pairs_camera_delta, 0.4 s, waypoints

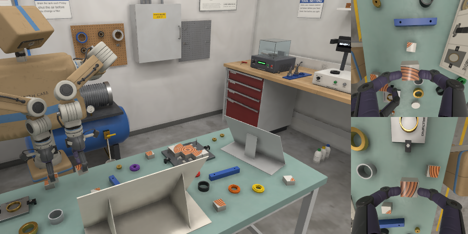R -501 243 1007, 1 91 41, -48 -36 80, 31, tips 0 -24 131, 0 23 131. L -367 195 961, 1 91 41, 61 32 -72, 31, tips 0 26 130, 0 -22 131. Base. Camera 728, -1 -91 -41

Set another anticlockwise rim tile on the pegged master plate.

R: position x=+4 y=-10 z=+22 rotation rx=+0.0 ry=-8.0 rz=-3.5 grip=-14 thumb thumb_x=+0 thumb_y=+8 thumb_z=-3 index index_x=+0 index_y=-12 index_z=-5 | L: position x=+0 y=+0 z=+0 rotation rx=+0.3 ry=-0.4 rz=-0.7 grip=-15 thumb thumb_x=+0 thumb_y=-8 thumb_z=-4 index index_x=+0 index_y=+12 index_z=-5 | base forward=+0 left=+0 turn_left=+0.0
